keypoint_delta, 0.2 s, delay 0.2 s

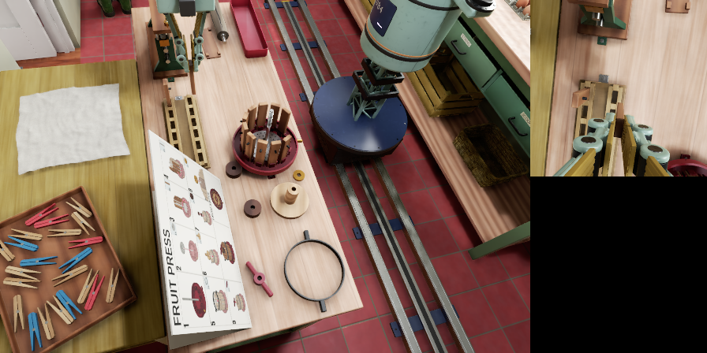R -127 628 685, -1 100 -1, 97 1 24, 9. Camera 816, 9 87 49, 99 -11 0

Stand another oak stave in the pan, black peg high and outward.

R579454460512501506495500501
